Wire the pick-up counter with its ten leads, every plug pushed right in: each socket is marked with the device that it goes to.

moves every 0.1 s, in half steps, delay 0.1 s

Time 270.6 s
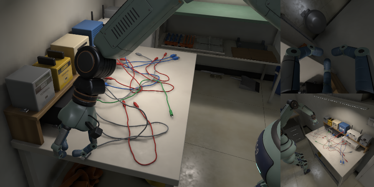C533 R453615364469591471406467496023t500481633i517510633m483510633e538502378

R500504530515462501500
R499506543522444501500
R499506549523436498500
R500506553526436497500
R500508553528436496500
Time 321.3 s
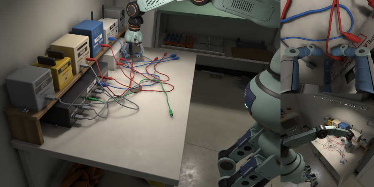C533 R493631555493600502406493535023t500480633i517510632m483510632e563537505

R506494498
R511486496
R518468496
R526454495
R533446492
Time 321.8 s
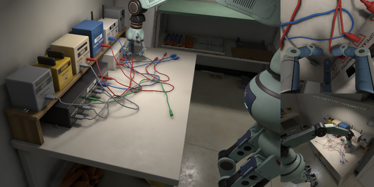C533 R497625554493600502406493534023t500481633i517510632m483510632e565527504

R539446490
R531458493
R519474495
R508490497
hold
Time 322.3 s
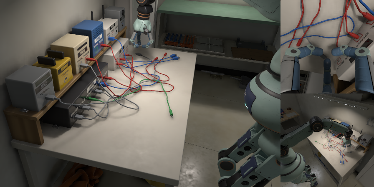C533 R504615552493600502406492535023t500481633i517510632m483510632e569514502

hold
R505500483499492498500
R514500463501482497500
R524498432501470496500
R536498406500458494500
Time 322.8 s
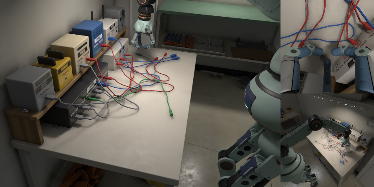C533 R507615544495600502403494522023t500481633i517510632m483510632e570508498

R541498391500450494500
R541498385500446494500
R542498381498444494500
R540498381498442494500
R530500383499438496500
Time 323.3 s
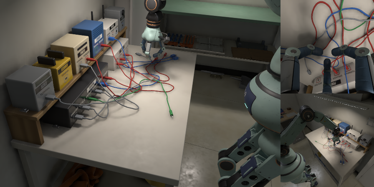C533 R518615512499600501404499471023t500481633i517510632m483510632e574492483

R518504385499436496500
R510506381499432496500
R506506383499430498500
R507508385497430499500
R506508383497428499500
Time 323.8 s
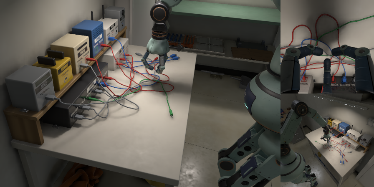C533 R521617481500600501441501419023t500481633i517510632m483510632e574487467

R506506381498426501500
R504506383498430501500
R504508383498430501500
R505512392498432501500
R505524413498446501500
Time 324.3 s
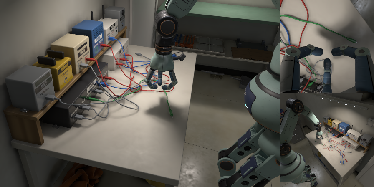C533 R522619449500600500505500400023t500481633i517510632m483510632e572486452

R503536439500464500500
R502534470499482498500
R501526491
R500514500498500501500
hold
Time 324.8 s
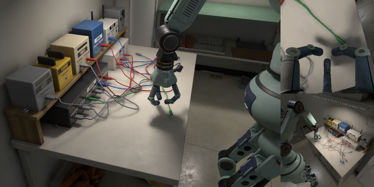C533 R522627440500600500522500403023t500481633i517510632m483510632e568491447

hold
R510508505t500501499
R525518510500502500500t500504498i496497498m504498498
R537528514t500501499i500499500m500500501
R540534515500504500500t500505497i494496496m506496496
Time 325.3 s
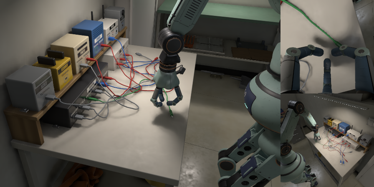C533 R527630442500600500522500402019t500483632i515509631m485509631e568491448

R529536511t500499501i501500501m499500501
R515532505t500503499i495498498m505497498
R504522501t500498502i502502502m498501502
R500514500
Rt500497502
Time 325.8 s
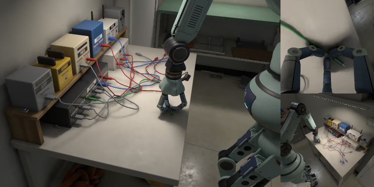C533 R531637444500600500520500402015t500484631i513508631m487507631e565495448

hold
Rt500497502i502501502m498502502
hold
Rt500503502i498498502m502499502
Ri497498501m503498501
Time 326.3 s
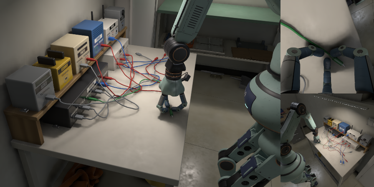C533 R531637444500600500520500402016t500484632i514508632m486508632e565495448

Rt500504501
Rt500504500i496498500m504498500
Rt500504500i496498500m504498500
Rt500504501i496498501
Rt500504501i497497501m504498501
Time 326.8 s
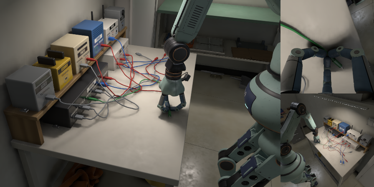C533 R531637444500600500520500402005t500490632i509506632m491505632e565495448

Rt500504500i496497500
Rt500500499i496497500m504498500
Rt500500499i500499499m505497499
Rt500504497i496497496m505497496
Rt500510494i489494491m511494491
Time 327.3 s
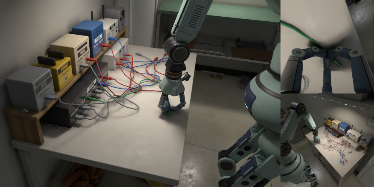C533 R531637443500600500520500402003t500490633i509505633m493503633e565495448

Rt500514490i483490485m516491485
Rt500514490i482490485m517491485
hold
hold
hold
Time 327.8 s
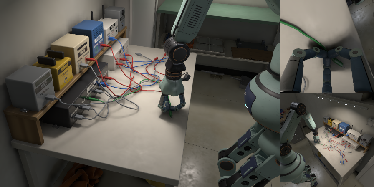C533 R531637444500600500520500402000t500492632i508505632m493503632e565495448

hold
hold
hold
hold
R502502499
R500498500m517491485
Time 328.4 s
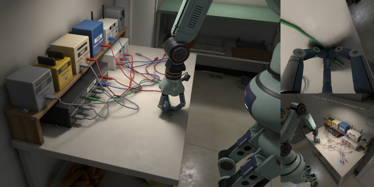C533 R531637444500600500520500402000t500492632i508505632m493503632e565495448

R501492502
R499482503
R499470504
R499464504
R499476503
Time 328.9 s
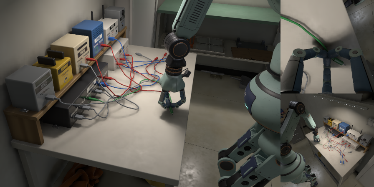C533 R531631444500600500520500402000t500492632i508505632m493503632e568491449

hold
hold
hold
R495496515500508500500
R488492530500520500500t500518484i476486475m523487475
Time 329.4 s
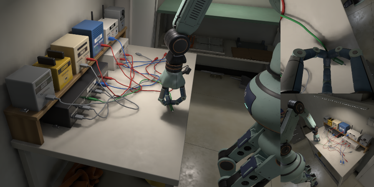C533 R530630446500600500518500402000t500492632i508505632m493503632e569490450

R477484553499538503500t500522480i472484468m527485468
R468476576499552503500t500522479i472484467m528485467
R464472588501558502500t500522479
R461472593501562502500
R463474590499562503500
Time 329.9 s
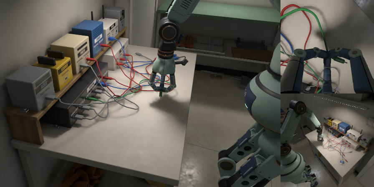C533 R522624466498600500471499404000t500493632i508505632m494504632e571489461

R461472591499562503500
R460472583498562501500
R455470574499562503500
R446468551499564503500
R435464532499570503500
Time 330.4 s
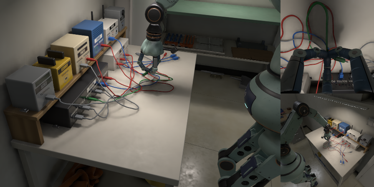C533 R510615487496600499421496438000t500493632i508505632m494504632e571491471

R431464515499570503500
R426462508499572503500
R426464506499572503500
R428468507497566503500
R427476510499550503500
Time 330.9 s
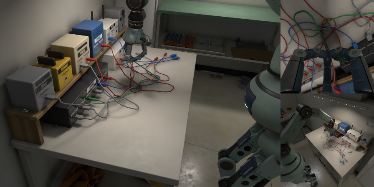C533 R490605490494600500400494499000t500493632i508505632m494504632e565497471

R428486513499534503500
R433498514499516503500
R440502516
R455504512
R471504508
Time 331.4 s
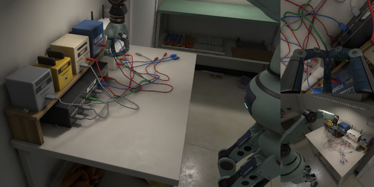C533 R474604494494600500401494515000t500493632i508505632m494504632e557512473

R486502503
hold
hold
R498494507501512502500
R495490515501522502500
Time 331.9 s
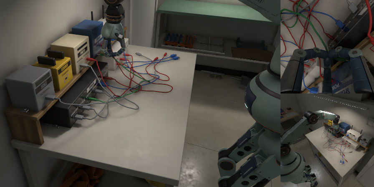C533 R472604495493600501402493518000t500493632i508505632m494504632e556514473

R495488517501526502500
R497488516501524502500
R497490510501514502500
hold
hold
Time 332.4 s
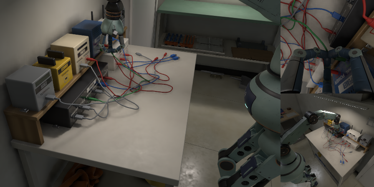C533 R471601498492600503406491534000t500493632i508504632m494504632e556514474

R499506503502502506500
R496512506503504509500
R496510506
R496508506
R494506506
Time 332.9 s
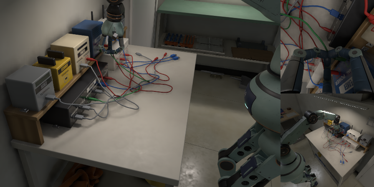C533 R470603499488599504407487535000t500494632i508504632m494504632e556513474

R494504506
R495504504501500502500
R497504503
Ri472484467
Rt500519482i474485472m525485472
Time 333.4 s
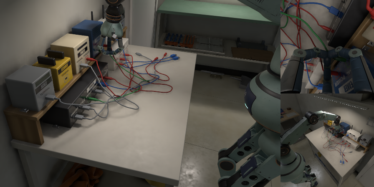C533 R469604500487599505407486535000t500493632i508504632m494504632e556514475

Rt500516486i478487478m522487478
Rt500513490i482489484m518490484
Rt500515487i479488480m520488480
Rt500512490i483490485m517491485
R497498499499502498500t500512491i484491487m515491487
R494496496499506498500
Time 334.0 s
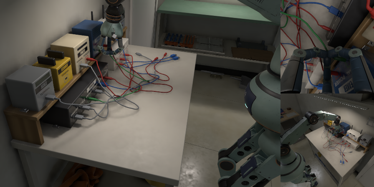C533 R469604500487599505407486535000t500493633i508504632m494503632e556515475

R494496494499506498500t500513490i482490485m517491485
R494496496499506498500t500516487i479489480m520489480
R491496499t500518485i477488477m523488477
R490498502t500520482i475486473m525486473
R488500502t500522480i473485469m527485469
